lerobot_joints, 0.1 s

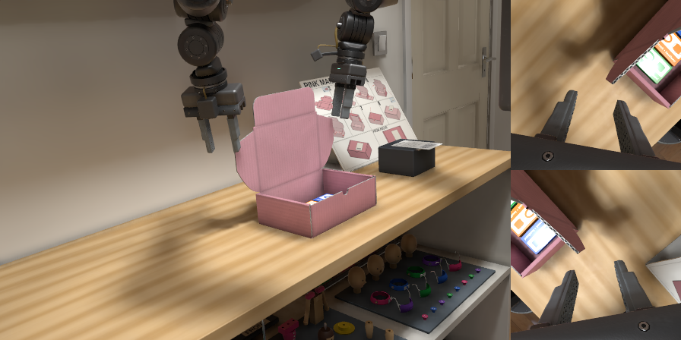R joints 99 24 -106 74 -66 13 -98, 649 -189 197, 12 21 -97, 87 -49 0, 44. L joints 100 26 -108 77 -64 13 -96, 645 202 194, 13 -21 -97, -86 -51 0, 44. Torso joints 794. Base. Camera -101 793 384, 72 -65 -25, -68 -72 -9
{"right_j1.pos": 98.7, "right_j2.pos": 24.2, "right_j3.pos": -105.8, "right_j4.pos": 74.2, "right_j5.pos": -66.3, "right_j6.pos": 13.1, "right_j7.pos": -97.9, "right_grip.pos": 40, "left_j1.pos": 99.6, "left_j2.pos": 26.2, "left_j3.pos": -107.8, "left_j4.pos": 76.9, "left_j5.pos": -64.4, "left_j6.pos": 13.1, "left_j7.pos": -95.9, "left_grip.pos": 40, "t1.pos": 793.9, "forward.pos": 0.0, "left.pos": 0.0, "turn_left.pos": 0.0}

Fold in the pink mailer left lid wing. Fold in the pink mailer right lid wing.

{"right_j1.pos": 98.3, "right_j2.pos": 23.2, "right_j3.pos": -105.7, "right_j4.pos": 73.8, "right_j5.pos": -66.1, "right_j6.pos": 12.8, "right_j7.pos": -97.3, "right_grip.pos": 33, "left_j1.pos": 99.2, "left_j2.pos": 25.4, "left_j3.pos": -107.5, "left_j4.pos": 76.9, "left_j5.pos": -64.3, "left_j6.pos": 12.5, "left_j7.pos": -94.7, "left_grip.pos": 33, "t1.pos": 793.8, "forward.pos": 0.0, "left.pos": 0.0, "turn_left.pos": 0.0}
